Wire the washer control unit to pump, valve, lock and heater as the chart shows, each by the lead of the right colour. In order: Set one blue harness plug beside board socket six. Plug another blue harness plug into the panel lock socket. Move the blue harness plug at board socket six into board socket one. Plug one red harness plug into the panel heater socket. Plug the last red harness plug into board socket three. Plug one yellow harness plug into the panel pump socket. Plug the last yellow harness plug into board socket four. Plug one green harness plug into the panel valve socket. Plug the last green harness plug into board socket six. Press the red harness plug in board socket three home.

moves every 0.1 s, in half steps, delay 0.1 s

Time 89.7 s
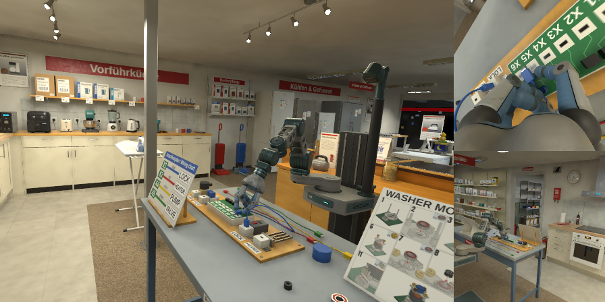C509 R520601513454583467568556548000t500522627i527500657m500481596r474500658e588515585

Rt500515482
Rt500515482m500495501
R504506502t500515481m500494501
R505508504t500515479m500494500
R505510504502500499500t500514477m500493499
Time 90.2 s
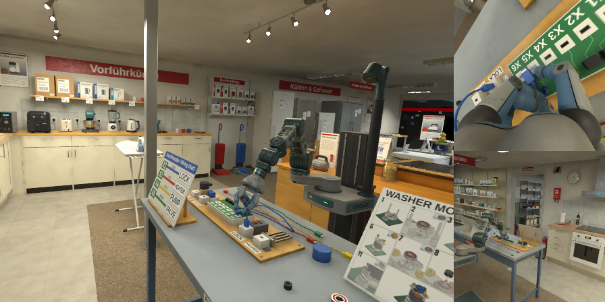C509 R520601513454583467568556548000t500526624i527500657m500484594r474500658e588515585

Rt500514474m500493499
Rt500508487m500493499
Rt500503494r499500500
Rt500502496m500493498
Rt500501497m500493499r498500500
R497500499t500504494m500494499
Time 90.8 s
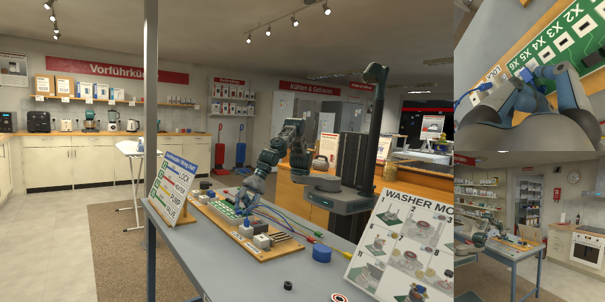C509 R520602514455583468568556548000t500526624i527500657m500484592r474500657e588515585

R496498500t500507491m500494500
Rt500509488m500494501
Rt500512485r501500501
Rr501500500
Rt500506493m500494500
Rt500503496m500494500
Rt500502497i491500501r509500501
Rt500501500i480500491r520500491
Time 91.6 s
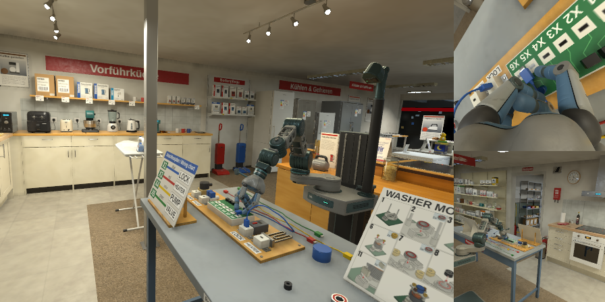C509 R520602514455583468568555548000t500526624i527500657m500484591r474500658e588515585

Ri480500491r520500491
Rt500505495i481500490m500494501r519500490
Rt500507490i481500489r519500489
Rt500510486
Rt500512482
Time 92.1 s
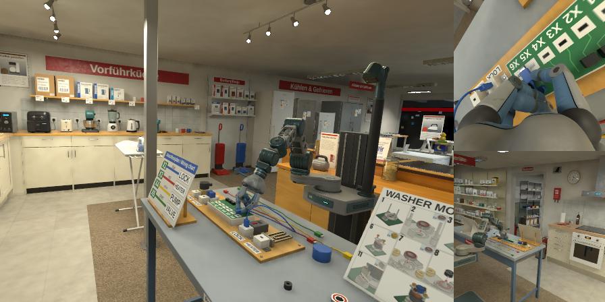C509 R520602514455583468568555548000t500525624i517500655m500483592r483500655e588515585

Rt500508490
Rt500504495m500494501
Rt500503497
hold
Rt500504495
Rt500506492
Rt500508488
R498496501t500511485
R499490503498502501500t500506493
R500482504496508500500t500504496
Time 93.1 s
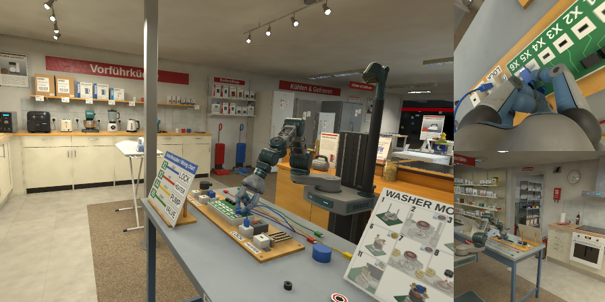C509 R520601514454583468568556548000t500526624i517500655m500483591r483500655e588515586

R500478504491514496500
R501472506483528491500
R501470509476542486500
R501468509468556484500
R498464513463564480500
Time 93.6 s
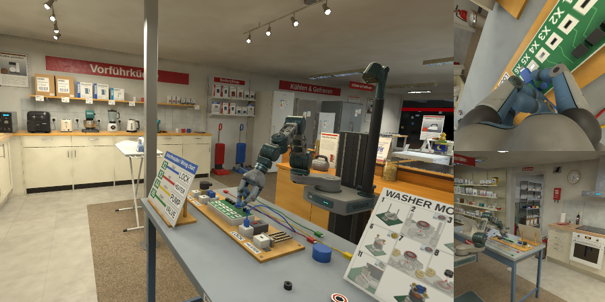C509 R520594516451581468582555515000t500525625i517500655m500483591r483500655e591511589

R492462518460568479500
R489462525460570479500
R483464531460570479500
R479466535460570479500
R473472541460570479500e500498523
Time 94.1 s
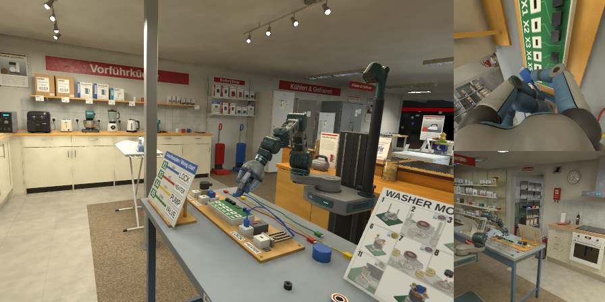C509 R516585523447579470578532446000t500525625i517500655m500483591r483500655e593508594

R468476544459570477500
R465482548456566479500
R464488549451564480500
R462494550447558480500
R462496550442554480500
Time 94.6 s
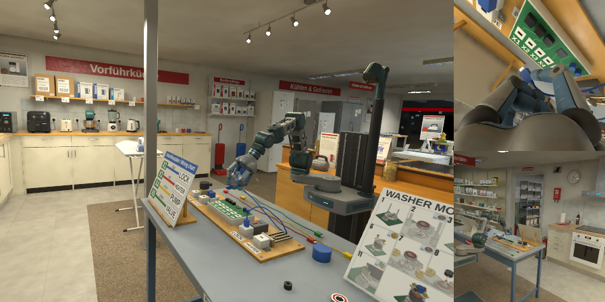C509 R507581535444577469535489407000t500525625i517500655m500483591r483500655e592507603

R463500547439554482500
R465506543437554483500
R470518536437552483500
R475528528437552483500
R482534517439552482500
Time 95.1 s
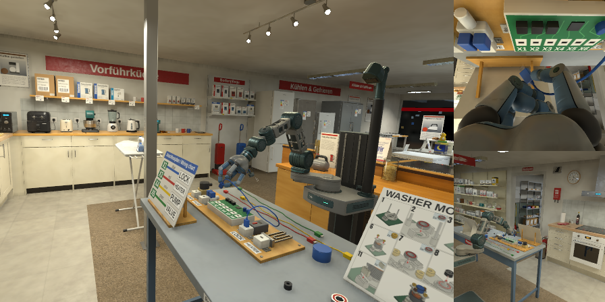C509 R499583545437565458487438423000t500525625i517500655m500483591r483500655e590507612

R489536509439552482500
R493534504445548485500e490520487
R495532503455540487500
R497526502467528491500
R498524501480516493500
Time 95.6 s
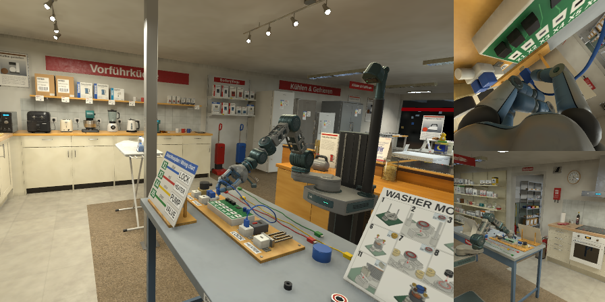C509 R496591546428555457456416468000t500525625i517500655m500483591r483500655e587511609

R500520500492508498500
R498514501
R500508500
R500504500500500500500
hold
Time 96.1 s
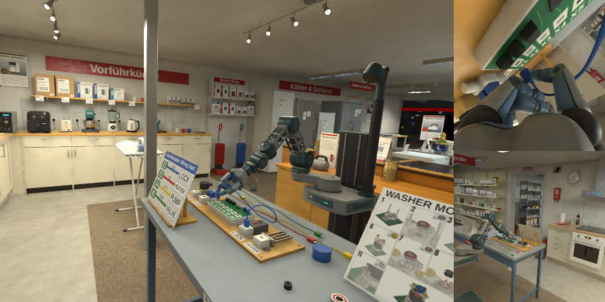C509 R496595546427554458454416473000t500525625i517500655m500483591r483500655e586513608

R500500500
hold
hold
R503504501
R504508500
R503510501
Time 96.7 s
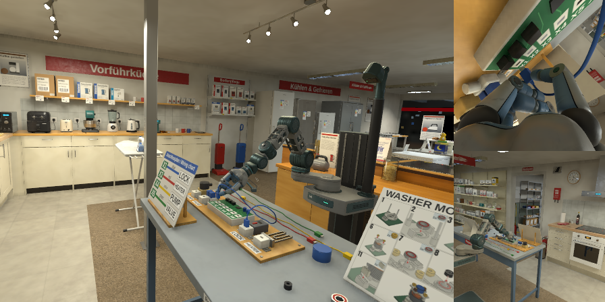C509 R496596546427554458454416473000t500525625i517500655m500483591r483500655e586513608

R500510500
R500510500
R500510500
R500512500
R498510501
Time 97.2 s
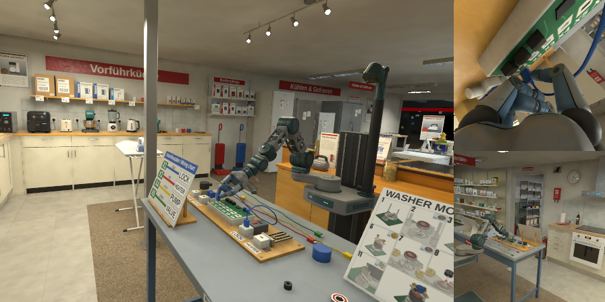C509 R496598546427553457454415473000t500525625i516500655m500483591r483500655e585514607

R500508500
R500508500
hold
hold
R497508499
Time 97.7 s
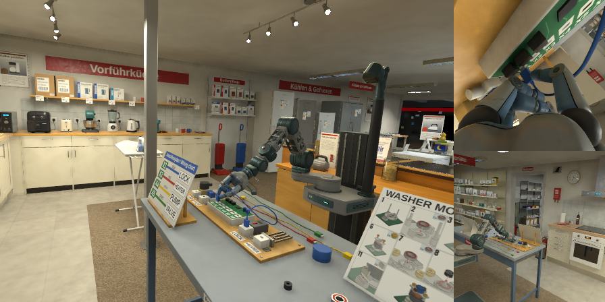C509 R497598546427553457454415473000t500525625i516500655m500483591r483500655e585514606

R497510499
R497512499
R500516500
R499516498
R499518498
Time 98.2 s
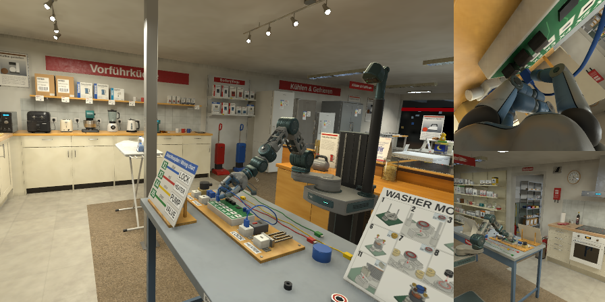C509 R496599546426553457455415473000t500525625i516500654m500483591r483500655e584514606

hold
hold
hold
R500518500
hold
R497520499
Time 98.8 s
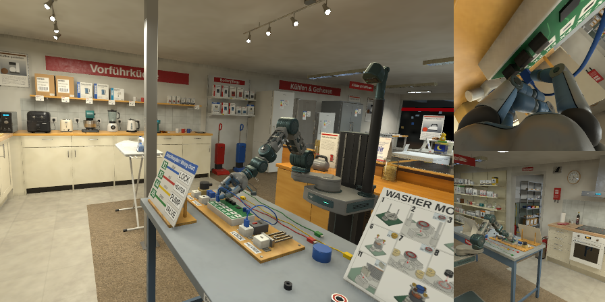C509 R496599546426552457455415473000t500525625i516500654m500483591r483500655e584515606

R497520499
hold
Rt500503496
hold
hold
R500512500m500495502
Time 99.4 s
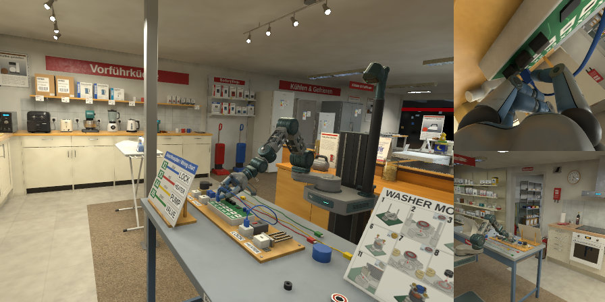C509 R496599546426552457455415473000t500524626i516500654m500483591r483500655e584515606

R500506500
R500504500
hold
hold
Ri507500499r493500499
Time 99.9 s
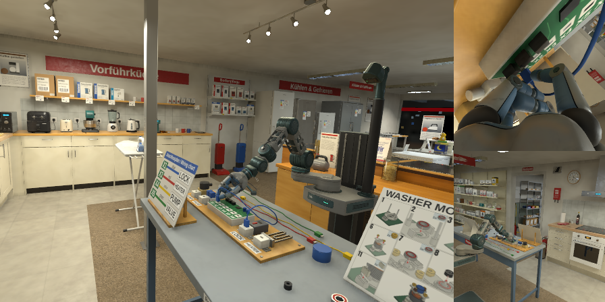C509 R496599546427553457454415473000t500524626i516500654m500482591r483500655e584514606

Ri509500499r491500499
hold
hold
Ri499500502r502500502
Ri495500502r505500502
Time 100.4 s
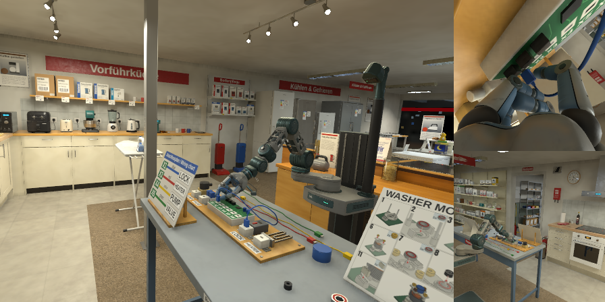C509 R496600546427554458454416473000t500524626i524500654m500482591r475500654e584514606

Ri494500502r506500502
Ri497500502r503500502
Ri499500502
hold
Ri500500501
hold
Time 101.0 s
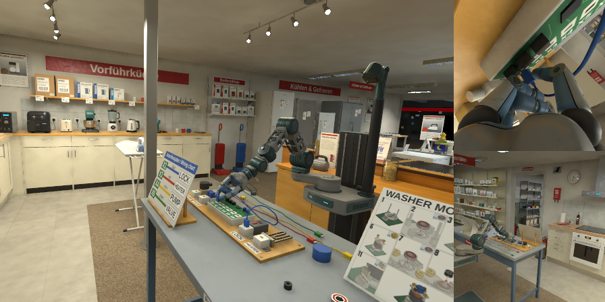C509 R496599546427554458454416473000t500524626i520500657m500482591r480500657e584514606

hold
hold
hold
R502502499
hold
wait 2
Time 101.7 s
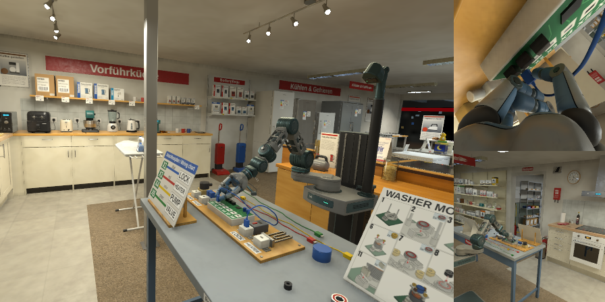C509 R496600546427554458454416472000t500524626i520500657m500482591r480500657e584514606

R497486499
R495472499
R496474498
hold
hold
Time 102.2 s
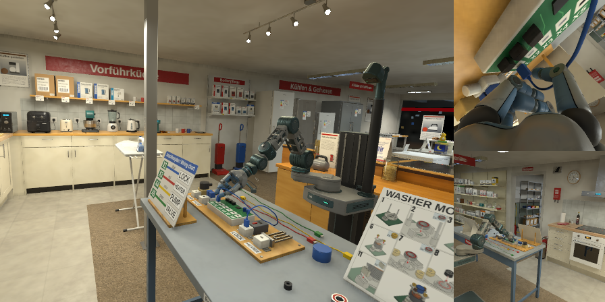C509 R496596546427554458454416473000t500524626i520500657m500482591r480500657e585513607

R500500500
hold
Ri491500500r509500500
hold
Ri491500500r509500500
Ri494500500
